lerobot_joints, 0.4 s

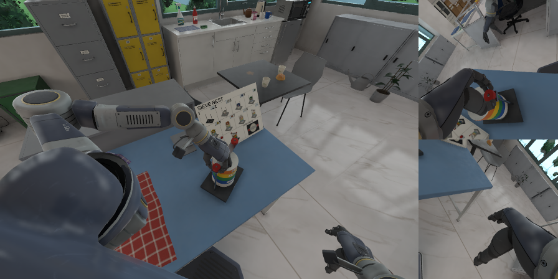R joints 60 -18 -28 126 13 -79 -35, 353 -267 902, 0 1 -100, 100 0 0, 96, tips 15 -12 123, 21 102 125, 4 107 125, -12 107 122, -28 105 102. L joints 71 92 -101 115 111 -49 -43, 372 167 1021, 0 0 -100, -24 97 0, 23, tips 15 -27 124, 24 -64 125, 7 -67 125, -10 -43 55, -22 -42 51. Torso joints 651. Base. Head 30 48. Camera 100 40 1510, 58 33 -74, 50 -87 0
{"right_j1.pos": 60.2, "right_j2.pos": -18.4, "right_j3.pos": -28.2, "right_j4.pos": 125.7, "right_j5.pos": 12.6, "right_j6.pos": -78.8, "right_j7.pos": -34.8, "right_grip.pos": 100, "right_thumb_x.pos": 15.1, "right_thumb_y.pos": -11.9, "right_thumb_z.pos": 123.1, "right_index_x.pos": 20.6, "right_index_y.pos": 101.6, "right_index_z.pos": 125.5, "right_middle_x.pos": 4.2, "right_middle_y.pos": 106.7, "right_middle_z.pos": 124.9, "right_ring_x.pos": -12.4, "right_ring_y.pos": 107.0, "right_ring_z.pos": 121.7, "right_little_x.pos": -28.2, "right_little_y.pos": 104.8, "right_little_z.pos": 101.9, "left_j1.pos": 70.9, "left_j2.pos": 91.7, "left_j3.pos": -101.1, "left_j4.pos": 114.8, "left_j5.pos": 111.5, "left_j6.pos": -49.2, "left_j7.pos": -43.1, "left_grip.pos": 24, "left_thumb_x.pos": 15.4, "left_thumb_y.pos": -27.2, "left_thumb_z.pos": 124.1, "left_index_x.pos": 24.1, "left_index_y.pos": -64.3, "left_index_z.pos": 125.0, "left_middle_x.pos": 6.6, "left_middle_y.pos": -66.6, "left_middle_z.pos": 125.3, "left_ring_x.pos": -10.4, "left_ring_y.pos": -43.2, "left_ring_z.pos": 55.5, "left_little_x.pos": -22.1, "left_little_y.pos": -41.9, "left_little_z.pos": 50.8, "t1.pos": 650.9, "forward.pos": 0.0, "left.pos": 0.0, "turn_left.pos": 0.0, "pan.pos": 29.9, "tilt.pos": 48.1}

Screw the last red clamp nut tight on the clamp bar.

{"right_j1.pos": 60.2, "right_j2.pos": -18.6, "right_j3.pos": -28.1, "right_j4.pos": 125.6, "right_j5.pos": 12.6, "right_j6.pos": -78.6, "right_j7.pos": -34.9, "right_grip.pos": 100, "right_thumb_x.pos": 15.0, "right_thumb_y.pos": -12.0, "right_thumb_z.pos": 123.4, "right_index_x.pos": 20.9, "right_index_y.pos": 105.7, "right_index_z.pos": 123.4, "right_middle_x.pos": 4.1, "right_middle_y.pos": 106.7, "right_middle_z.pos": 124.9, "right_ring_x.pos": -12.5, "right_ring_y.pos": 107.2, "right_ring_z.pos": 122.1, "right_little_x.pos": -28.2, "right_little_y.pos": 104.9, "right_little_z.pos": 101.2, "left_j1.pos": 67.2, "left_j2.pos": 88.3, "left_j3.pos": -98.3, "left_j4.pos": 108.4, "left_j5.pos": 117.2, "left_j6.pos": -60.2, "left_j7.pos": -59.5, "left_grip.pos": 8, "left_thumb_x.pos": 14.2, "left_thumb_y.pos": -42.2, "left_thumb_z.pos": 120.0, "left_index_x.pos": 23.0, "left_index_y.pos": -57.9, "left_index_z.pos": 123.2, "left_middle_x.pos": 6.1, "left_middle_y.pos": -58.0, "left_middle_z.pos": 122.2, "left_ring_x.pos": -10.2, "left_ring_y.pos": -43.1, "left_ring_z.pos": 55.5, "left_little_x.pos": -21.7, "left_little_y.pos": -41.8, "left_little_z.pos": 50.9, "t1.pos": 651.8, "forward.pos": 0.0, "left.pos": -0.2, "turn_left.pos": 0.0, "pan.pos": 29.9, "tilt.pos": 48.1}
